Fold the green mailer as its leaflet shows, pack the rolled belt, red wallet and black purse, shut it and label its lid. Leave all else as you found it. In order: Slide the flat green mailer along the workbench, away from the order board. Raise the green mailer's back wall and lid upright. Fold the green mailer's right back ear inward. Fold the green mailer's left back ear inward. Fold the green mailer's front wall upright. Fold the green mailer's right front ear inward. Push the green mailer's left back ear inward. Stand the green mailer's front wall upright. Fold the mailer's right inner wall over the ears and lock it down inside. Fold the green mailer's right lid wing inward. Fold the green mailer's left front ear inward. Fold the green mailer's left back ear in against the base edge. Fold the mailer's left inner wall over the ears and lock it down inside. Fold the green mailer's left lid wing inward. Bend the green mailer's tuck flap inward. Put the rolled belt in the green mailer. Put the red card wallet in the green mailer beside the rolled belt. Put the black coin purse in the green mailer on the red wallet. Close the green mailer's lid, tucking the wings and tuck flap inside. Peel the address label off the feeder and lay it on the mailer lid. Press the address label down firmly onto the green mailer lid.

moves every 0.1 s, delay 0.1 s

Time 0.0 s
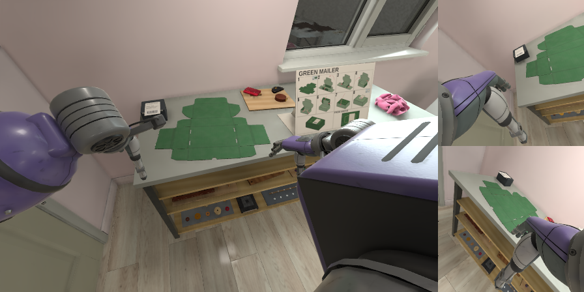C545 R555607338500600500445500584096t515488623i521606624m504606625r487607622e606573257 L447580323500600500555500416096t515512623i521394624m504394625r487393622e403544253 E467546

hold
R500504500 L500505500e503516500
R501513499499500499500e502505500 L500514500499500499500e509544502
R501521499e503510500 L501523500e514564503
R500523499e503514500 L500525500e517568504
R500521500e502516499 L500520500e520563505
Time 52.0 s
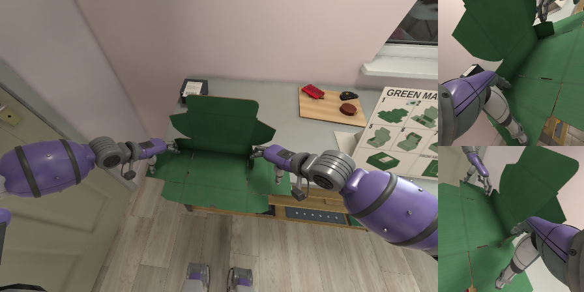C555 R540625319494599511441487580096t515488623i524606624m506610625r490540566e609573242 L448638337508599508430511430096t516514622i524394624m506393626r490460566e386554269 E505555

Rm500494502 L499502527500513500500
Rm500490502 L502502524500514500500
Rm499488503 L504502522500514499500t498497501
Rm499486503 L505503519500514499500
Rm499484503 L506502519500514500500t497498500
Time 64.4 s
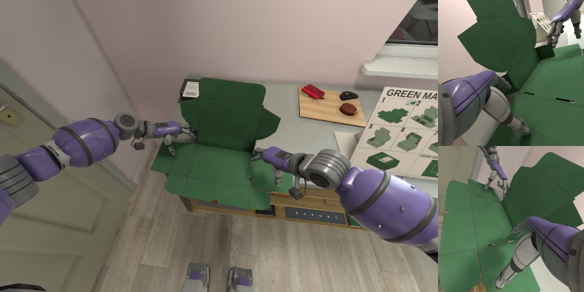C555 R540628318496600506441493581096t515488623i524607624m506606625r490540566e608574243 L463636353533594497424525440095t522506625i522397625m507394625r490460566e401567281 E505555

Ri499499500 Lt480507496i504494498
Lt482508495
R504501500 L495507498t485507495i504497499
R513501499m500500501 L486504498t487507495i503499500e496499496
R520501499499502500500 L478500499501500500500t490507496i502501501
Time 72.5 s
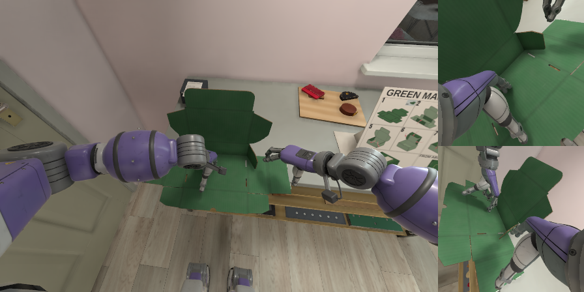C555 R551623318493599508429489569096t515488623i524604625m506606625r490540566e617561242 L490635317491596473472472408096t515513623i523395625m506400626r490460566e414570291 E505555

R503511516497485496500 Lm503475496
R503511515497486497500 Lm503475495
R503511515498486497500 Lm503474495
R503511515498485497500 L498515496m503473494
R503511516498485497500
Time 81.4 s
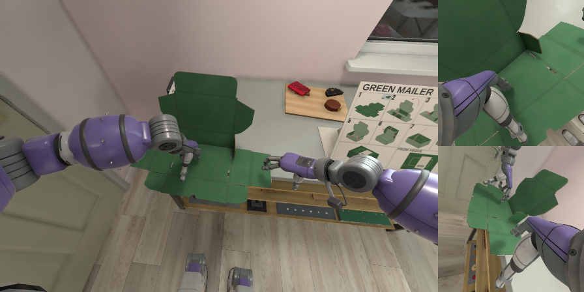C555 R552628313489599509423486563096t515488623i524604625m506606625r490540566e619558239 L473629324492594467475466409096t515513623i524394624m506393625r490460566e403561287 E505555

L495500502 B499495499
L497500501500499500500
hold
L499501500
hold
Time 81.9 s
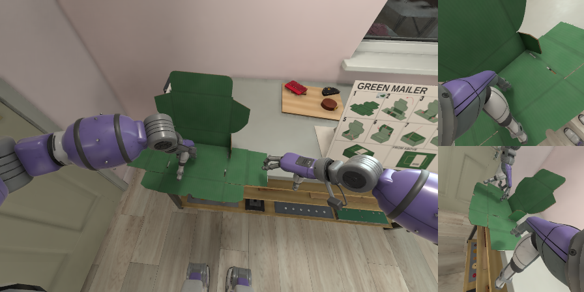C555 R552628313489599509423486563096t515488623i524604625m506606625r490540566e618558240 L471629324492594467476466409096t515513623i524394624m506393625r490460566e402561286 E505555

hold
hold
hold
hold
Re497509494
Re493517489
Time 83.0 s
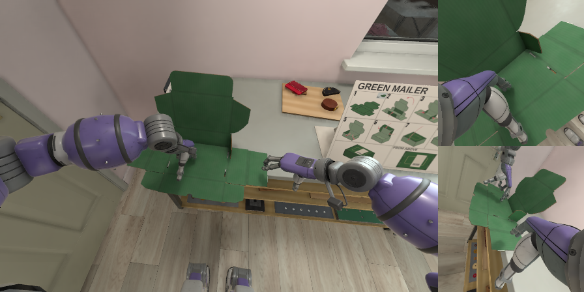C555 R552628313489599509423486563096t515488623i524604625m506606625r490540566e612571232 L471630324492594467476466409096t515513623i524394624m506393625r490460566e401560286 E505555

Re478527487
Re476527488
Re472528489
Re471526490
R494502495502502501500 L500500502500502500500
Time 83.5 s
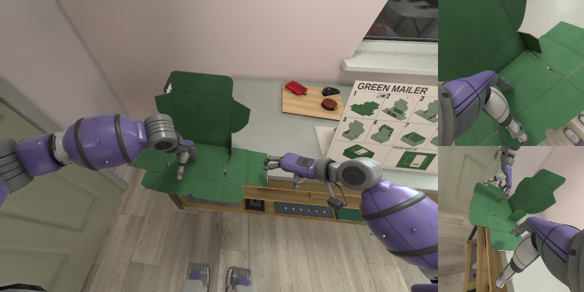C555 R552628313489599509423486563096t515488623i524604625m506606625r490540566e598585225 L471630324492594467476466409096t515513623i524394624m506393625r490460566e402561286 E505555

R486505489505504503500 L499500503500505500500
R477507481508506506500 L499500504500507500500
R471509476511508508500 L499501504500507501500
R468510474512509508500 L500507503500505500500
R467510473512509509500 L500514502500502500500
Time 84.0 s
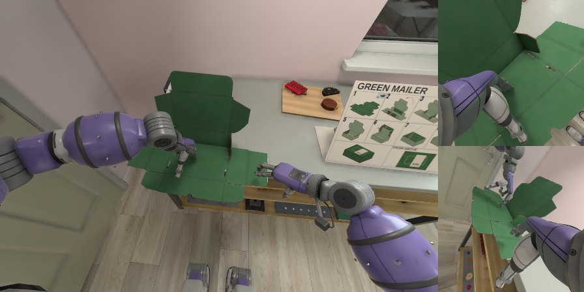C555 R541631305481595523432470567096t515488623i524604625m506606625r490540566e587589206 L471630326488594468467466412096t515513623i524394624m506393625r490460566e402560287 E505555

R467510473512508509500 L500517500
R467511473513508509500 L500516500
R465512473513509510500 L499514498
R465511475512509509500 L498512496m500495501
R466512475512509509500 Lm501493501
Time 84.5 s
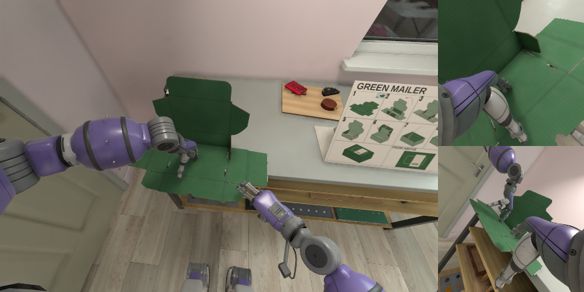C555 R522636292471583548451444567096t515488623i524604625m506606625r490540566e583585193 L471635328489595471466469411096t515513623i524394624m506399624r490460566e403562287 E505555

R469512475512509509500 Lm501492501
R469513474512509509500 Lm501490501
R465513474512509509500 Lm501488501
R468520482509507507500 Lm501487501
R473532490506504505500 Lm501486500
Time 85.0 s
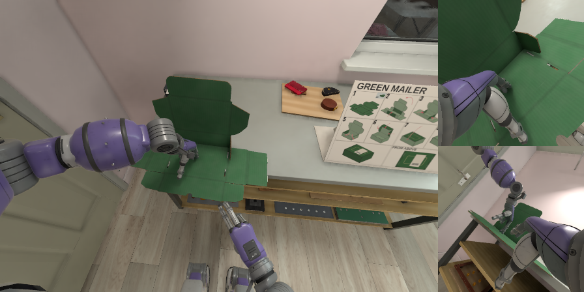C555 R505643278469566569472425559096t515488623i524604625m506606625r490540566e578591200 L471635328489596472466470411096t515513623i524394624m506399625r490460566e403562286 E505555

R480539499503502503500 Lm501485500
R487536503e478517525 Lm501484499
R495521503 Lm501483499
R500507502 Lm501482499
Lm501481498
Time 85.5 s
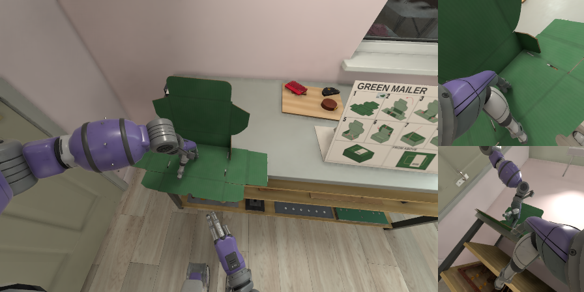C555 R497658277469561573476421556096t515488623i524604625m506606625r490540566e568598208 L471634328489596473466471411096t515513623i524394624m506399625r490460566e402562286 E505555

Lm501480498
hold
Lm502479497
R501500502 Lm502479496
R501500503 Lm502478496
Lm502477495
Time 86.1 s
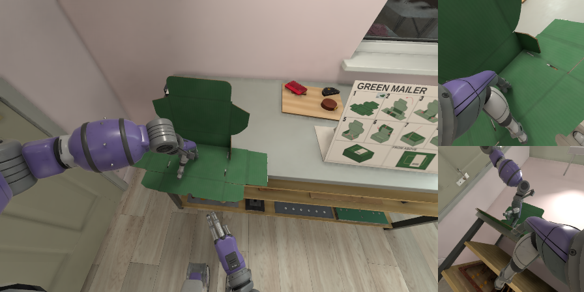C555 R497658277469562572476421557096t515488623i524604625m506606625r490540566e569598208 L471634328489596473467471410096t515513623i524394624m506398626r490460566e402562286 E505555

hold
R500500502 Lm502476495
Lm502476494
R499502506 L499512497493501502500m502475494
R497506515 L499511497490501503500
R495509524 L499510497488500503500m502475494
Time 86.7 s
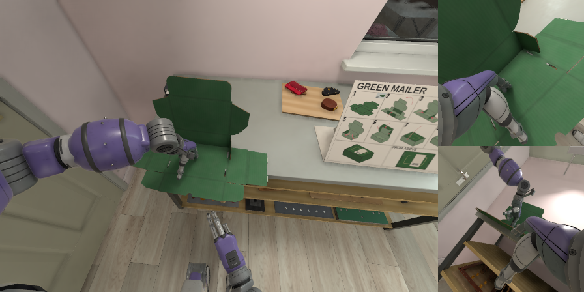C555 R497659280469562572476421557096t515488623i524604625m506606625r490540566e568598210 L471634328488595471467468411096t515513623i524394624m506396625r490460566e403562287 E505555

R495512529 L499510497486500504500
R494512529500500500500 L499509497485501505500m502476494
R495511527 L499509499483500506500
R496509522 L500509500481500506500
R498505512 L500509501480501506500m502478495
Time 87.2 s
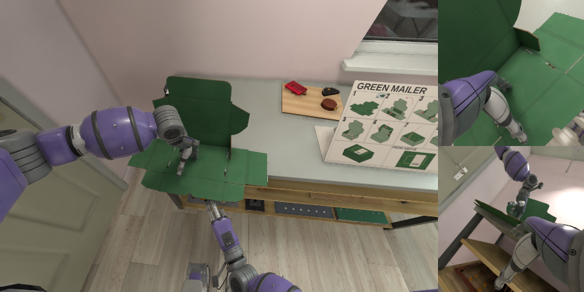C555 R494665293469561573476421556096t515488623i524604625m506606625r490540566e560602220 L471632329482587455470452418096t515513623i524394624m506394624r490460566e409561293 E505555

L500510500481501506500m502478495
L499510498483500505500
L498511496486500504500
Lm502478495
hold
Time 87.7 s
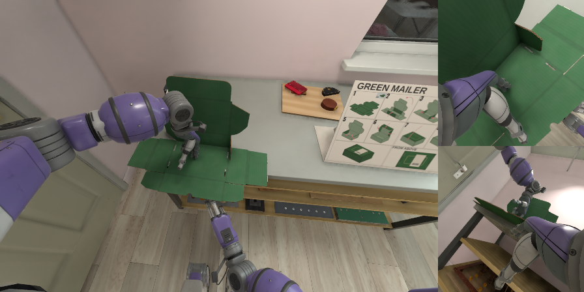C555 R494665294469561573476421557096t515488623i524604625m506606625r490540566e560602220 L472630330478578442473438427096t515513623i524394624m506395625r490460566e416561298 E505555

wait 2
Lm503478496
R499501500
Lm503479496
hold
Lm503478495
L497513492
hold
Re505500509
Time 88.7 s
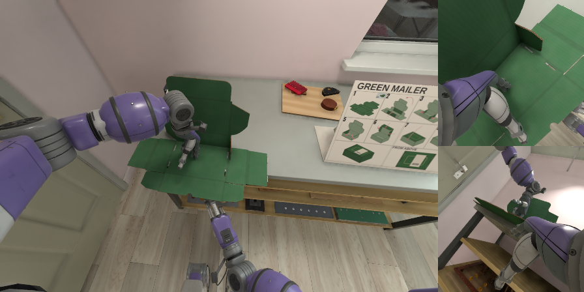C555 R494665293469561573476421557096t515488623i524604625m506606625r490540566e560602220 L472630330478578442473438427096t515513623i524395624m506395625r490460566e416561298 E505555

Re509500517
R500500502e510500521
Re509499522 Li500499499
Re507499523
Re505498523
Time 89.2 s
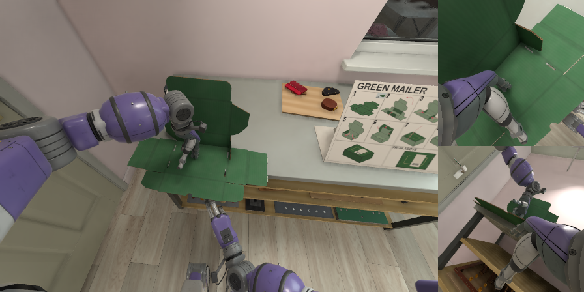C555 R493665294469561573476421557096t515488623i524604625m506606625r490540566e564602231 L472630330478578442473438427096t515513623i524396625m506395625r490460566e416561298 E505555

Re504498523
Re502498523 Li500497499
Re500497524
R499500501e498497525
R500497501500499500500e501496522 L497513493
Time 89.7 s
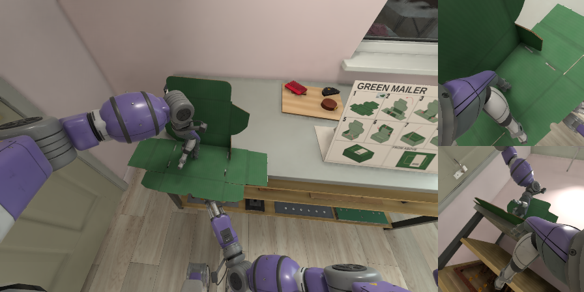C555 R494665294469561573476421556096t515488623i524604625m506606625r490540566e565600244 L472630330477578442473438427096t515513623i523396625m506395625r490460566e416561298 E505555

R500488502499498500500e512494516 L498513496
R501479503498497499500e523491511 L498513498
R503473502498495499500e530488509
R503471503497494499500m500502500e531486510 Li500496498
R503470505496494498500e531484511 Li500495498m503475494
